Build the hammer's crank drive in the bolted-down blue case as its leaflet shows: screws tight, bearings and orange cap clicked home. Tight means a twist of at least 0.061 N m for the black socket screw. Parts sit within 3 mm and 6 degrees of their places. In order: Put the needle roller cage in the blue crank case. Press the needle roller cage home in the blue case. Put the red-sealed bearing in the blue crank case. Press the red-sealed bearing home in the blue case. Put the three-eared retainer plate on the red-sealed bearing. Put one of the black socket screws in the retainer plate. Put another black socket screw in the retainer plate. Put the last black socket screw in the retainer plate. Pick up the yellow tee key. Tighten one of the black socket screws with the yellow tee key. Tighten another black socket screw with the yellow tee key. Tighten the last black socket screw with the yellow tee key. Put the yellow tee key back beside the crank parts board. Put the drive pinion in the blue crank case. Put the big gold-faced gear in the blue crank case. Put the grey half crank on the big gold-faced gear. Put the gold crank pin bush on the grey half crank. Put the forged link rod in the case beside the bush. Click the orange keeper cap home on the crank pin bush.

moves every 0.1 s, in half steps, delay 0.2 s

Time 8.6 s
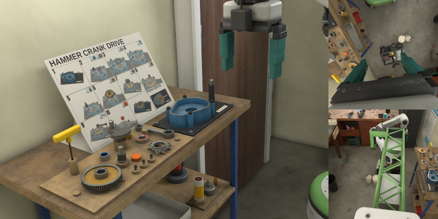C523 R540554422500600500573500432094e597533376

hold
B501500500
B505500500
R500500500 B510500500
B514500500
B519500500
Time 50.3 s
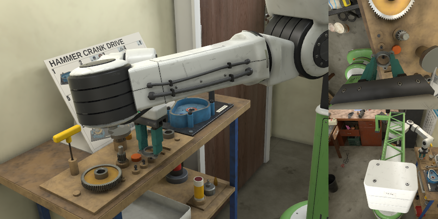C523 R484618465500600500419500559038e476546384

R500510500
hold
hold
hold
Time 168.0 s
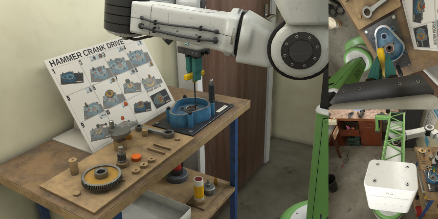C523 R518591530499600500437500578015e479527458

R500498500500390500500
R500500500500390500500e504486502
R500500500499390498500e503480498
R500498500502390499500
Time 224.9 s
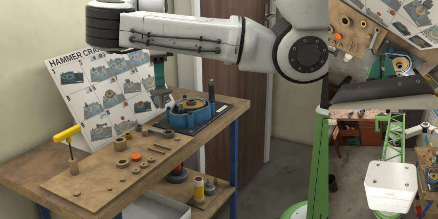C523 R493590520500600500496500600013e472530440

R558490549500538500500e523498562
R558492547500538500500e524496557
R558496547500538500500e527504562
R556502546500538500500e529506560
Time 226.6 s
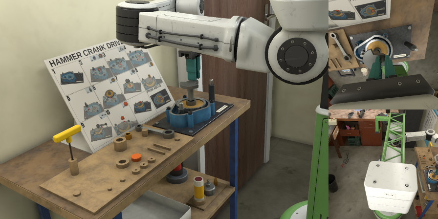C523 R519595542500600500557500582013e483534467

R500510500
R500508500
R500508500
R500508500
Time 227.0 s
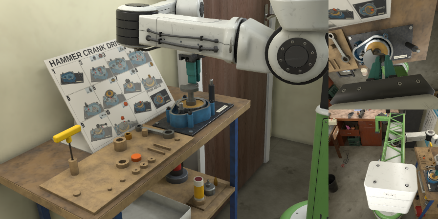C523 R519598542500600500557500582013e483536467

R500508500
R500508500
R500510500
R500510500
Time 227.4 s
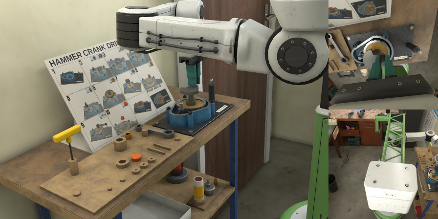C523 R519600542500600500557500582013e483537467

R500508500
R500508500
R500508497
R500508497
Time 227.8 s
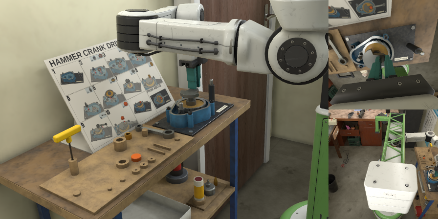C523 R519603542500600500557500582013e483539467

R500508500e500498500
R500510500e501496502
R500508500
R500508500498500501500
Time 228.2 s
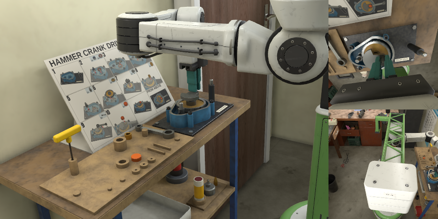C523 R519605542500600501557499582013e483540467

R500506500
R500506500
hold
hold
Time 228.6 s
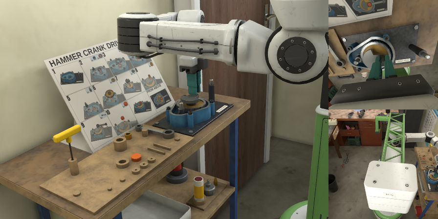C523 R519608542500600500557500582013e483541468

R500498500
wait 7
R500500500500500500511
hold
hold
hold
hold
hold
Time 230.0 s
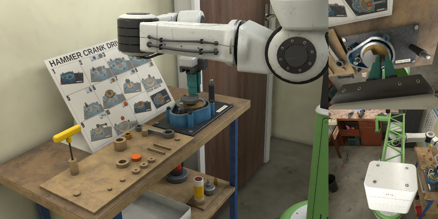C523 R519608542500600500557500582015e483541468

hold
hold
R500472500500500500511
R496446495500498500500
R475448479500484500500
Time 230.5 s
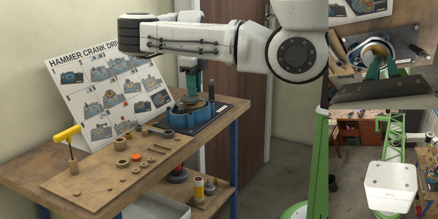C523 R519608542500600500557500582024e483541468

R450470462500470500500e474480450
R435494451500464500500e467488435
R431510446500464500500e469500434
R428520446500464500500e472510434
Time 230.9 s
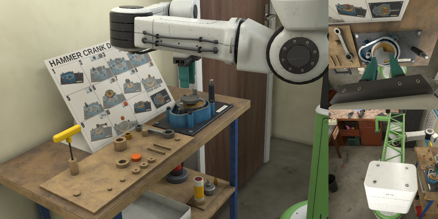C523 R512599536500600500544500590035e480536462

R428522446500462500500e474510430
R428522446500462500500e478508432
R428522446500464500500e482506434
R427522444500464500500
